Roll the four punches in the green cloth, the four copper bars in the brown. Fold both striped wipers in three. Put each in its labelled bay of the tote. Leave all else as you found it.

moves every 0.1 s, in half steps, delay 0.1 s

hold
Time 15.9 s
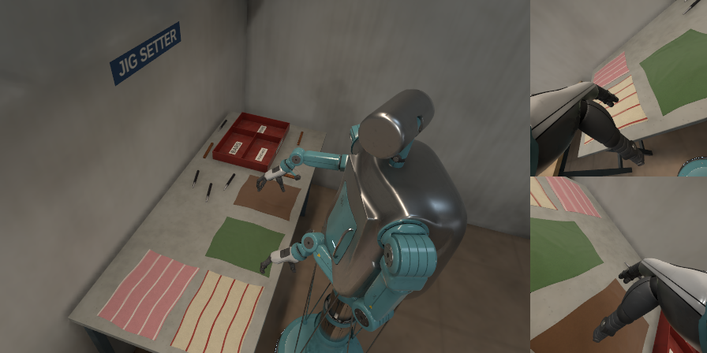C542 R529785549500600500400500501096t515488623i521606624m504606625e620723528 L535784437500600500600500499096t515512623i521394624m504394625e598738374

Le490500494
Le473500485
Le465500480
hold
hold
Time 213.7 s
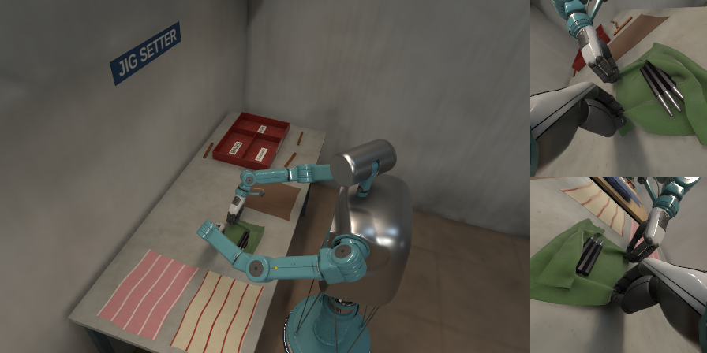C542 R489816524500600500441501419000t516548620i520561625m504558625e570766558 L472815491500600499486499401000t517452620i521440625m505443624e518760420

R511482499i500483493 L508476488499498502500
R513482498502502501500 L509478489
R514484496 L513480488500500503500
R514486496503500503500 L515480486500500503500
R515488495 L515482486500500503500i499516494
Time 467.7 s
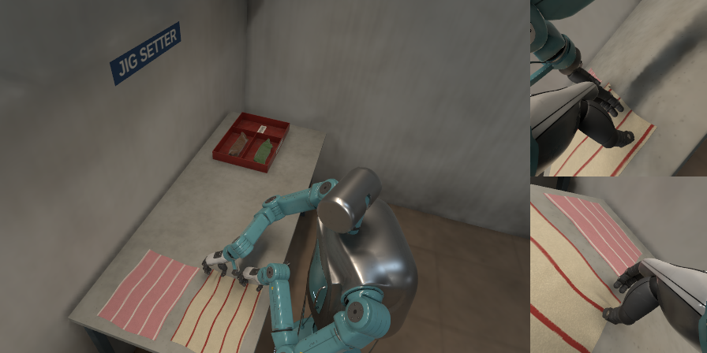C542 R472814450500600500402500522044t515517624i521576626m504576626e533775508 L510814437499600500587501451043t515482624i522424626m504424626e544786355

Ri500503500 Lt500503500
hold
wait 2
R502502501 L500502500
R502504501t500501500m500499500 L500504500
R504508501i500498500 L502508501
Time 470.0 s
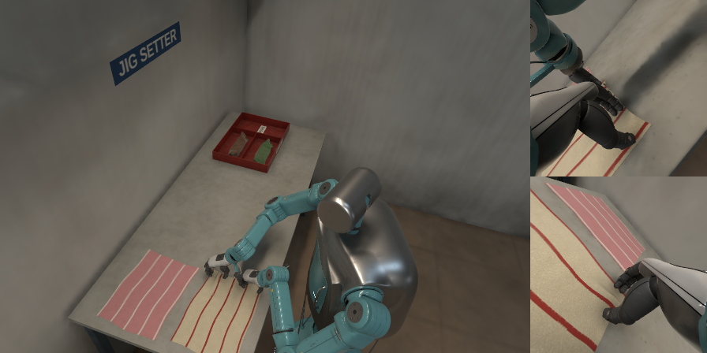C542 R474820451499600500403499522043t515517624i521576625m504576625e535777509 L510820438499600500587501450050t515486624i522422626m504421625e546787355

Rm500501500 L501514498m501499500
R502510501 L500512497t501500500i500498500
L500510497
L500508497m500499500
Li500498499
Lt501500500m500499500
Ri500500501
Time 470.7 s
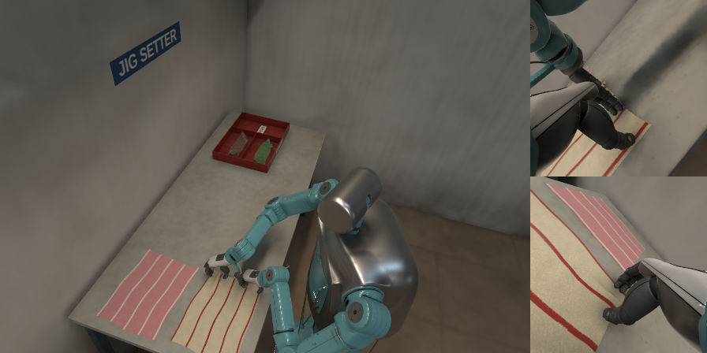C542 R474820451500600500402500522043t515518624i521576625m504576625e535777509 L511820438499600500587501450050t515485624i521420625m504421625e546787355

Li500500501
Rt501499501 Lt502501501i500501501
Rt501500500i500499500 Lt501499500i500503500m500502500
R503508500t501506499i500495499m500498500 L498508499t501493500i500504500
Rt501512498i500492498m500496499 L497508500t501484498i500509499m500505499
Rt501513498i500491498m500496499 Lt502478496i500513498m500506499
Rt501513498i500493499m500496499 Lt502481496i499513498m500507499
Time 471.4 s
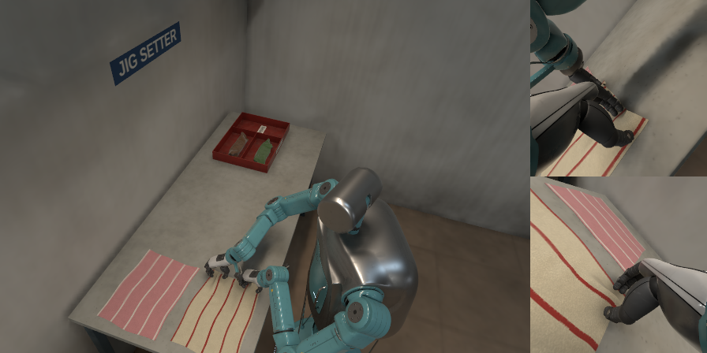C542 R475820451500600500402500522035t515522624i521570624m504573624e535777509 L510820438499600500587501450038t515476624i521424625m504424624e546787355

R499508502m500497500 Lt501492499m500506500
R499508502500500500500t501508499 L501508498t499516503i500496501m500498501
Rt501504500i500501501 Li501492501m500495501
R499500502m500499501 L500500500500500500500i501491501m500494501
Ri500500501 Lt499512501i501492501
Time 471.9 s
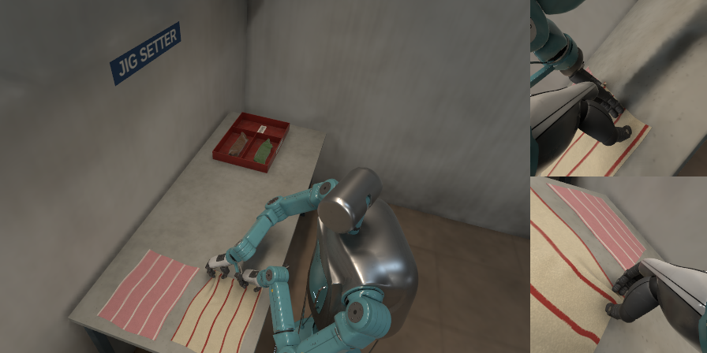C542 R475820451500600500402500522026t515527623i521565624m504570624e536777509 L510820438499600500587501450029t516472623i521429624m504427624e546787355

R497502500t500503500i500499500m500498500 Lt499510501m499497501
Rt500503500i500498500m500498500 L500502500t499509501i500497501m500499501
Rt500503500i500498500m500498500 Li500499501
Rt500501500i500499500 Li500501500
R501504498 L501506498m499500500
R500506500 Li500502500
R500508500t500499500i500501500 L501508498i500502500
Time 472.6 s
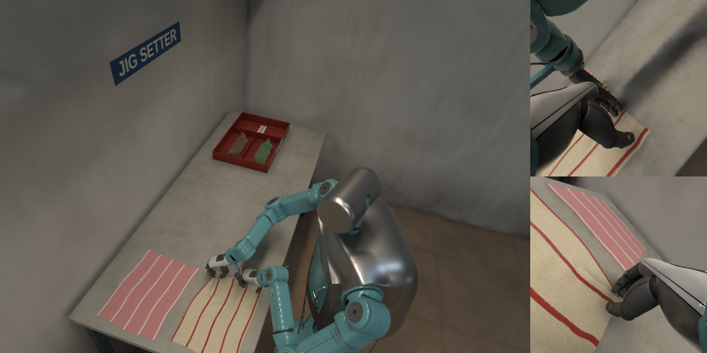C542 R475820451500600500402500522020t516530624i521563625m504567625e535777509 L510819438499600501587502450045t515483624i521422626m504424626e546787355

hold
Rt500498501i500502501 L500510500t501503501i500502500m501500500
R503508500t500496501i500505501m500503501
Rt500493501i500507501m500505501 Li500502499
Ri500508501 L500510497t501502500
Rt500493500i500507500m500504500
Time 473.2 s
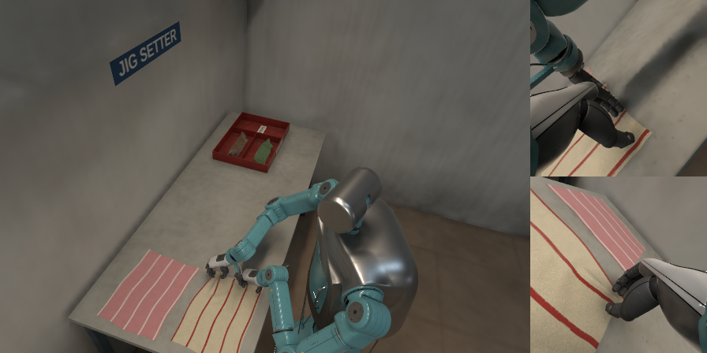C542 R475820450500600500402500522026t515527624i521567625m504569625e536777509 L510819439499600500587501450044t514484625i521425625m504425625e546787356

Rt500493500i500506500m500504500 L500508497t502501500
hold
Rt500495501m500503501
Rt500499501 Lt502500500
Rt500506500i500497500m500499500 L500510500
R502508501t501513498i500492499m500496499
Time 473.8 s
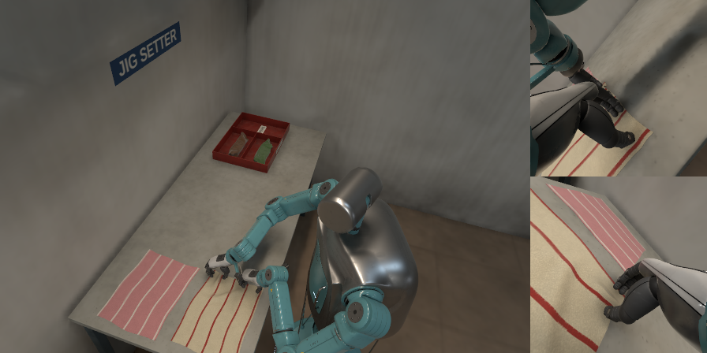C542 R475820450499600500402500522036t515522624i521573625m504573625e536777509 L510820438499600500587501450044t515483624i521425625m504425625e545787355

Rt501516496i500489498m500495499 Lt502499500m500500499
Rt501511498i500493499m500495500 L501508498
Rt500503500i500498500 L501508498m499500500
Rt500497502i500501501 Lt502498500
R502508501 Lm500500501
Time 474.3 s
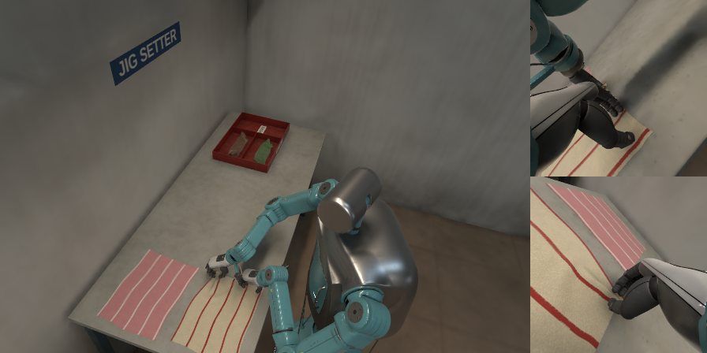C542 R475820451499600500402499522014t516536622i521563624m504566624e536778509 L510820438499600500587501450044t515483624i521425625m504425625e546787355

Rt500496501
Rm500499501
Rt499496501i500502501 L500510500
Rt499496501m500500501 Lt502497501
hold
L500508500
Rt500497501 Lt502497500
hold
hold
R502508501t500497501
Lm500499500
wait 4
L498510499
Lt502498499
hold
hold
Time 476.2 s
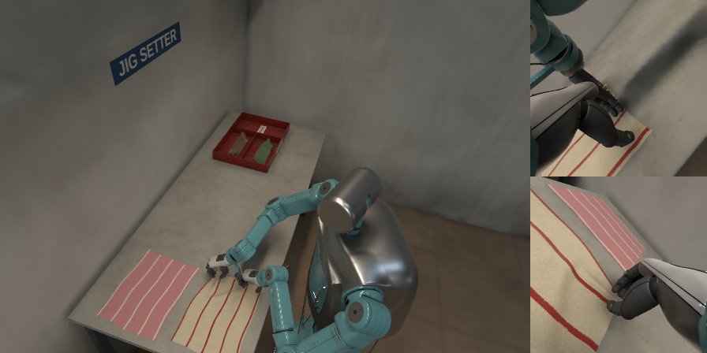C542 R475820451499600500402499522018t515532623i521564625m504565625e536777509 L510820438499600500587501450042t515481624i521425625m504424625e546787355

hold
Lt501499500
hold
R502510501
Lt500500501
hold
hold
R502508501
hold
Lt500501500
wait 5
R503510500t500497501i500502501 Lt500501501
Rt500494501i500504501m500503501 L498510499
Rt500492501i500506501m500505501
R502508501t500492501i500506500m500505500 L498510499t500502500
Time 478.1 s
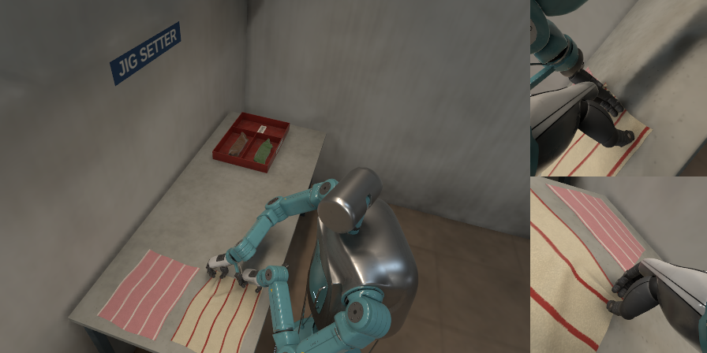C542 R475820451499600500402499522018t515532624i521564625m504566625e536778509 L510819439499600500587501450042t515481625i521425625m504424625e546787356

Rt500492501i500505500m500505500
Rt500493500i501504500
Ri501503500 L500508497
Rt499494501
Rm500501501 Lt499501500m500501500
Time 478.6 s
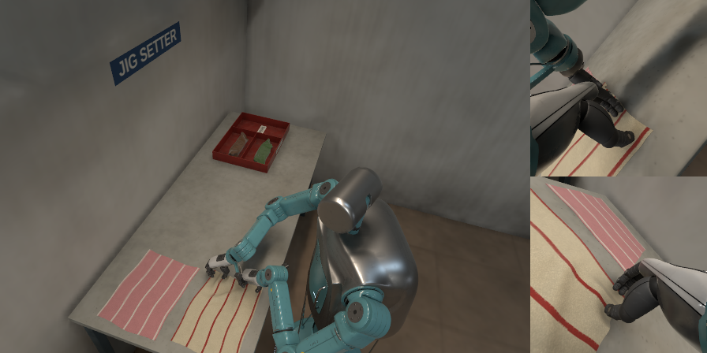C542 R475820451500600500402500522032t515524624i521570625m504571625e536778509 L510820439499600500587501450042t515482624i521425625m504424625e545787356

Rt500503500i500498500m500499500 L498510499
Rt501511498i499493499m500497499
Rt501517496i499489498m500495499
R500510500t501514497 L500510497m500499500
Rt500505499i500497499m500497500
Rt500497502i500501501 L500508497
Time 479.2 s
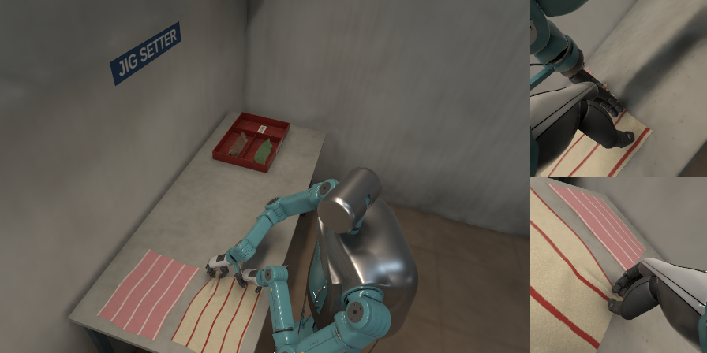C542 R475820451500600500402500522012t516537621i521562623m504566624e536778509 L509820439499600501587501450043t515482624i521425625m504425625e545787356

Rt499495502i500502501m500500501
R503508500t499494502i500503502
Ri500502501m500500501 L500510497
hold
Rt500496501
Ri501502501
Rt500495502 L500508497
Ri500503501
Lt500501501
Ri500502501m500500501
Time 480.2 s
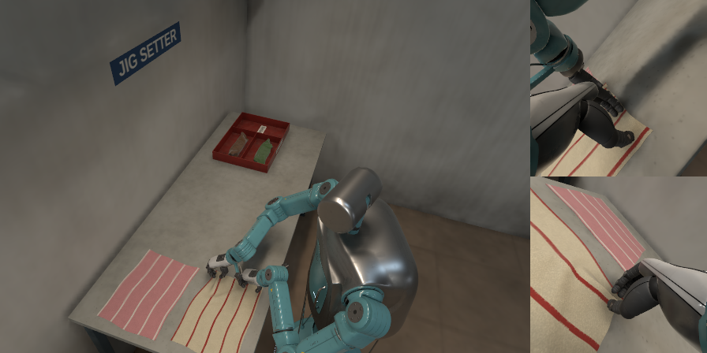C542 R475820451499600500402499522014t515534623i521563625m504564625e536778509 L510819439499600501587501450042t515481625i521425625m504424625e546787356

R502508501 L498510499
Rt500496501
Ri500501500m500499500 L500510497
hold
L500508497
Lt500501500
hold
hold
L500510497
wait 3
R503510500
hold
L500508497
Lt500501499
R502508501
L498510499
hold
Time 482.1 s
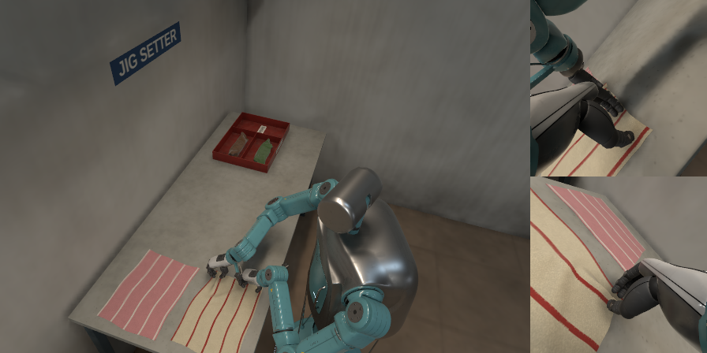C542 R475820451500600500402500522015t516534623i521563625m504563625e536778509 L510820439499600500587501450042t515482624i521425625m504424625e546787356

Lt500501501i500499501
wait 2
R500510500
hold
L500508497
R503508500m500501501
Rt500495501i500503501m500503501 L498508499
Rt500492501i500505501m500505501 L498510499i499498500
Ri500505501
